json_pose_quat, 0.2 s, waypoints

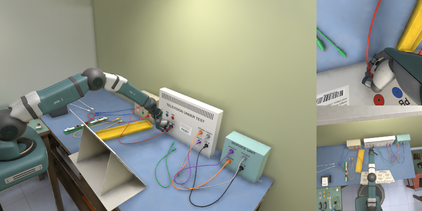R 819 -100 64, 74 -51 -43, -4 60 -80, 0, tips 18 35 106, 21 55 108, 6 44 66. Base. Camera 13 -795 720, 63 64 -43, 73 -68 5
{"arm": {"position": [0.819, -0.100, 0.064], "rotation": [0.355, -0.200, 0.821, -0.399], "gripper": 0.000, "thumb": [0.018, 0.035, 0.106], "index": [0.021, 0.055, 0.108], "middle": [0.006, 0.044, 0.066]}, "base": [0.000, 0.000, 0.000]}

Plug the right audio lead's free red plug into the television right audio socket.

{"arm": {"position": [0.820, -0.097, 0.064], "rotation": [0.351, -0.199, 0.824, -0.397], "gripper": 0.001, "thumb": [0.019, 0.042, 0.103], "index": [0.021, 0.047, 0.104], "middle": [0.006, 0.045, 0.062]}}
